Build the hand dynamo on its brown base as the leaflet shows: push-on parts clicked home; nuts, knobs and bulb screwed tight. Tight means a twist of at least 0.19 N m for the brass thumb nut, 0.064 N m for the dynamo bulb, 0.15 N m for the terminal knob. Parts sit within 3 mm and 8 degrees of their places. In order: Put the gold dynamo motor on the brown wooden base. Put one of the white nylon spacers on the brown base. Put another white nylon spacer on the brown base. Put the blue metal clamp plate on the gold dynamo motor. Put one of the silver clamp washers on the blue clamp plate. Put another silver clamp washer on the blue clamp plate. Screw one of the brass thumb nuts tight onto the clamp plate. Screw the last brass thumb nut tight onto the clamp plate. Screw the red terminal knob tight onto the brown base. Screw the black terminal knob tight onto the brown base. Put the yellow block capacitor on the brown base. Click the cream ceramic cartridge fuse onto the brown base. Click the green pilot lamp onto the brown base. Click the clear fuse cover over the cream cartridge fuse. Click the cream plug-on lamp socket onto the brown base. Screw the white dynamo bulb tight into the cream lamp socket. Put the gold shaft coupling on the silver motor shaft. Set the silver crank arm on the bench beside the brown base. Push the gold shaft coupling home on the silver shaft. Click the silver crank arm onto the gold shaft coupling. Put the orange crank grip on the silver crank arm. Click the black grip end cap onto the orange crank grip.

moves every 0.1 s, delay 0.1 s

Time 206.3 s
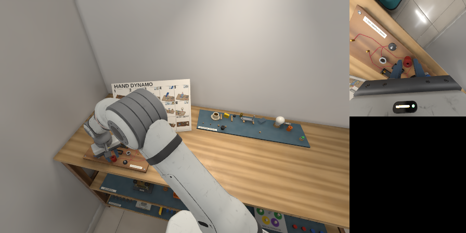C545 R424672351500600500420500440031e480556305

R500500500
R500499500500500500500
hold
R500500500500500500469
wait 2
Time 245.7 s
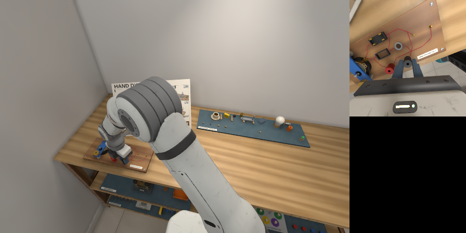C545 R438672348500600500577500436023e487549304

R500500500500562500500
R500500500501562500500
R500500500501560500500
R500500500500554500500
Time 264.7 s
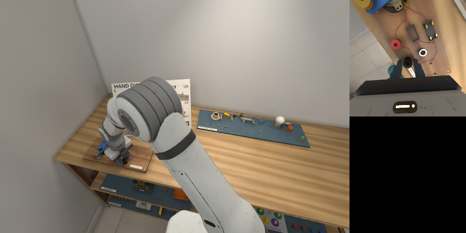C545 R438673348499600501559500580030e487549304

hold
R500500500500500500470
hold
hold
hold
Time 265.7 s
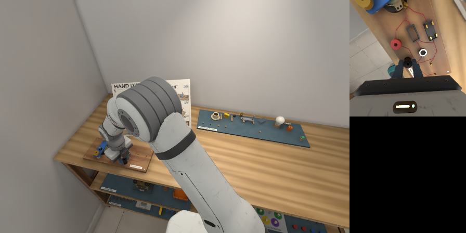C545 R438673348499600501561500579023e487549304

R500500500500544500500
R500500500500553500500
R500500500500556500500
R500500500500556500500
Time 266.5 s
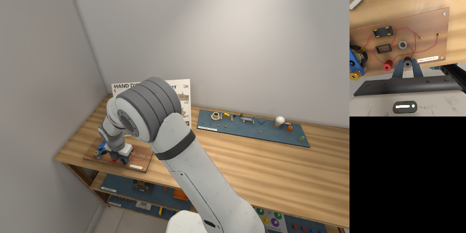C545 R438673348500600501591500459023e487549304

R500500500500557501500
R500500500500556501500
R500500500500554501500
R500500500500543500500
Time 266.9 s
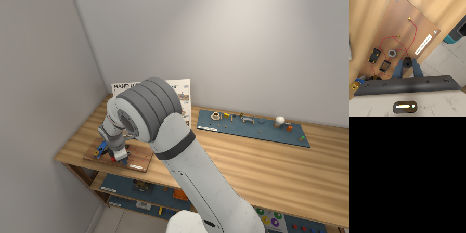C545 R438673348500600501536501407024e487549304

R500500500500525500500
R499500500500511500500
R500500500500506500500
R500500500500505500500
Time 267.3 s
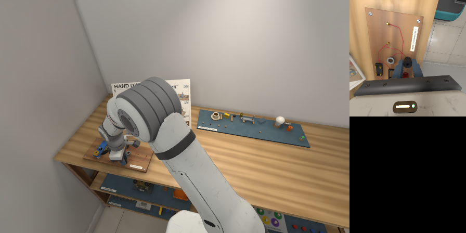C545 R438673348500600500498500400024e487549304

hold
hold
R500500500500502500510
R500500500500501500509
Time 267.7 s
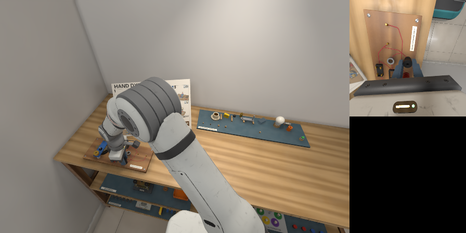C545 R438673348500600500495500400023e487549304

hold
hold
R500498500
R500490500
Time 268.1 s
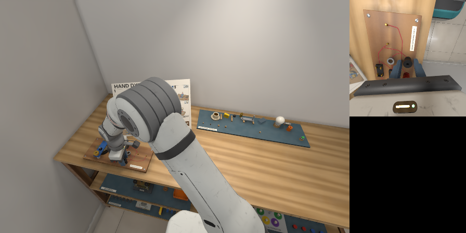C545 R438673348500600500494500400032e487549304

R502479501500501500500
R511469506500502500500
R523464513500503500500
R536470521500504500500
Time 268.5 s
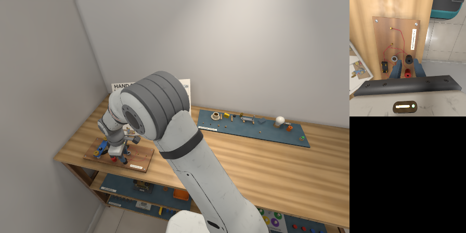C545 R441664349500600500492500400032e491545302

R546481526500505500500
R551491528500505500500
R552495530500505500500
R553498530500506499500
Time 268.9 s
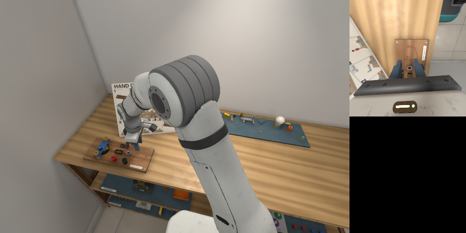C545 R459657360499600500486500401032e502538303

R553499530500506499500
R552500529500506500500
R552500529500505500500
R552501530500505499500
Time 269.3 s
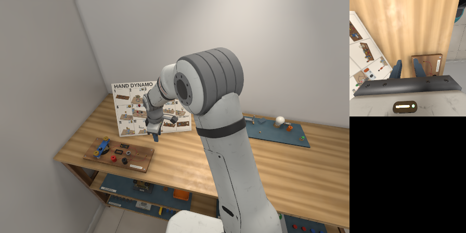C545 R481656372499600500477500403032e512537309

R553501530500506499500
R553501530500506500500
R552501529501506500500
R552502529501505499500
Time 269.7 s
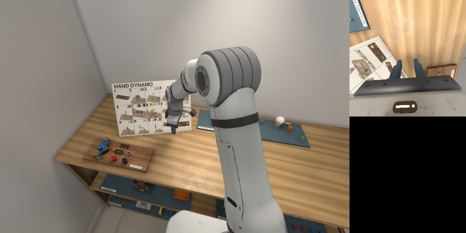C545 R502657384499600500470500405032e522539315

R552502529500505499500
R553502530500506500500
R553502530500506500500
R552502530500506500500
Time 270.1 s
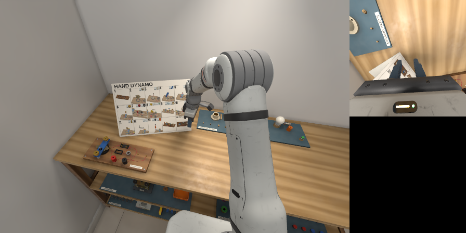C545 R523658396499600500462500407032e532542322

R551502530500506499500
R552503529500506499500
R552503529501505499500
R552503529501505500500
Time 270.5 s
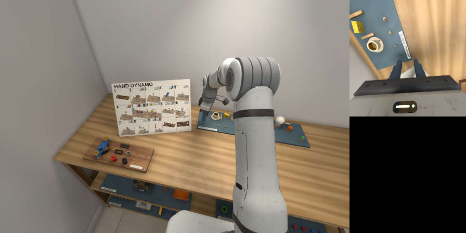C545 R545659408500600500455499411032e543549329

R552504530500506500500
R552505530500506500500
R552507529500505499500
R549510527501505499500
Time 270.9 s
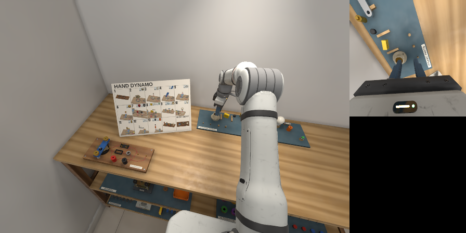C545 R566660420499600500448499415032e553559336

R543514524501505500500
R530517517500504500500
R517516510
R506510504
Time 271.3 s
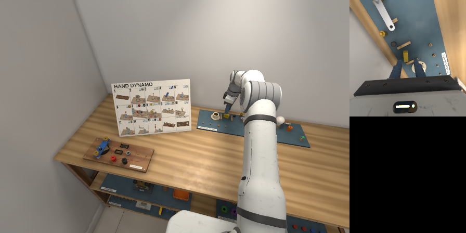C545 R581666428499600499443499418032e562574343

hold
hold
hold
hold
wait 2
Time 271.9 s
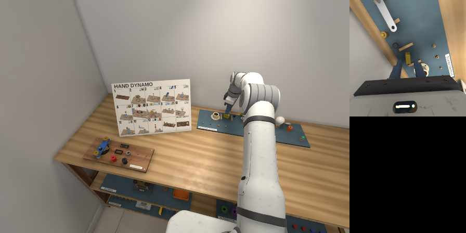C545 R582668429500600500443500418032e563577344

R499504499500500500496
R499509499
R499514499
R499516500
R500514500
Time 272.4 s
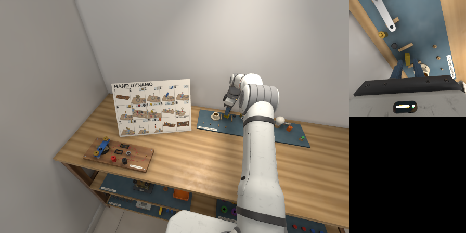C545 R582671429500600500443500418028e563578345

R500510500
R500505500
hold
R500500500
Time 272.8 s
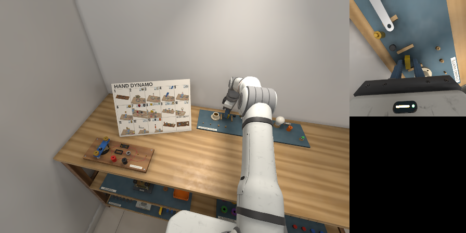C545 R582676429500600500443500418028e563580346

hold
hold
R500500500500500500472
hold
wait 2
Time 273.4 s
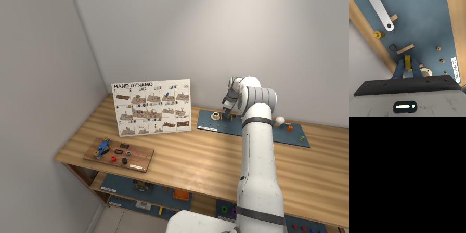C545 R582676429500600500443500418017e563581346

R500499499
hold
R500495500
R500487500
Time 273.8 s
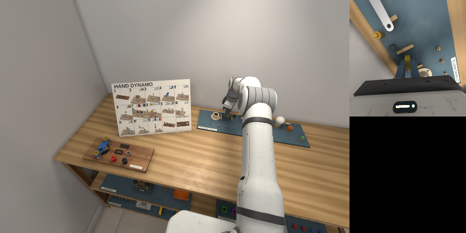C545 R582676429500600500443500418013e563580346

R497475499
R492466496
R480465491500498500500
R465473483500497500500
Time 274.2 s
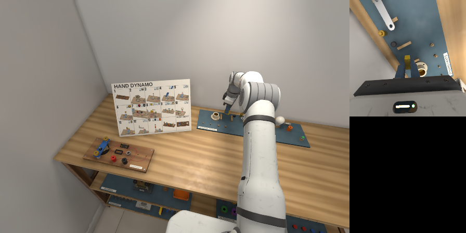C545 R580665428500600500443500418013e562575344

R452482478500497500500
R447489475500497500500
R447494475500496500500
R447497475500496500500
